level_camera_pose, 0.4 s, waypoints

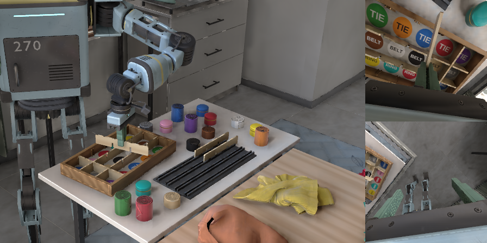R -603 654 1548, 0 100 0, -97 0 -25, 110. L -175 921 1610, 0 100 0, -38 0 -92, 4. Base. Camera 1025, 2 46 89, 100 -3 0
R349664637500600500403500475110 L456730653500600500462500408004 B500500500

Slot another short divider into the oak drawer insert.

L449736654500600500445500417000
